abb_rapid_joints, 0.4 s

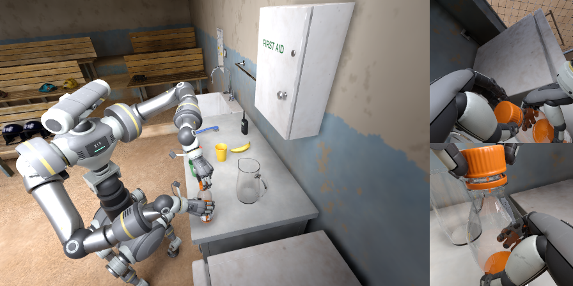R joints 61 15 -60 90 -135 45 -111, 611 149 117, -13 75 -65, 99 17 0, 49, tips 12 8 105, 18 70 106, 4 69 106, -10 67 102, -23 68 92. L joints -49 135 58 108 80 -47 49, 614 142 236, 0 0 -100, -94 33 0, 27, tips 13 -19 104, 21 -58 105, 5 -59 105, -9 -36 47, -18 -35 42. Torso joints 250. Camera 993 -264 820, -49 66 -57, 83 56 -7
T_ROB_R: MoveAbsJ [60.7,15.0,-60.4,89.6,-134.8,45.1,-111.4], vmax, fine, tool0;
T_ROB_R: g_MoveTo 49.1;
T_ROB_R: Set_thumb [12.5,7.7,104.5];
T_ROB_R: Set_index [17.7,70.3,106.0];
T_ROB_R: Set_middle [3.6,68.5,105.9];
T_ROB_R: Set_ring [-10.3,67.4,102.2];
T_ROB_R: Set_little [-22.7,68.4,91.6];
T_ROB_L: MoveAbsJ [-49.2,135.1,57.8,107.8,79.5,-47.1,49.4], vmax, fine, tool0;
T_ROB_L: g_MoveTo 26.9;
T_ROB_L: Set_thumb [13.4,-19.0,104.0];
T_ROB_L: Set_index [20.6,-58.0,105.0];
T_ROB_L: Set_middle [4.7,-58.9,105.2];
T_ROB_L: Set_ring [-8.9,-36.3,46.9];
T_ROB_L: Set_little [-18.4,-34.8,42.4];
Set_torso [250.4];

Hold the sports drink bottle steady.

T_ROB_R: MoveAbsJ [60.8,15.0,-60.5,89.4,-134.5,45.1,-111.6], vmax, fine, tool0;
T_ROB_R: g_MoveTo 34.4;
T_ROB_R: Set_thumb [12.0,25.5,102.6];
T_ROB_R: Set_index [17.7,69.2,106.0];
T_ROB_R: Set_middle [3.8,53.9,102.6];
T_ROB_R: Set_ring [-10.3,64.4,102.2];
T_ROB_R: Set_little [-22.7,68.9,91.6];
T_ROB_L: MoveAbsJ [-57.1,131.9,65.8,97.7,111.1,-44.4,-11.6], vmax, fine, tool0;
T_ROB_L: g_MoveTo 12.0;
T_ROB_L: Set_thumb [13.0,-36.4,99.6];
T_ROB_L: Set_index [18.6,-48.5,103.0];
T_ROB_L: Set_middle [5.2,-49.8,102.2];
T_ROB_L: Set_ring [-9.0,-36.5,46.8];
T_ROB_L: Set_little [-18.0,-34.8,42.4];
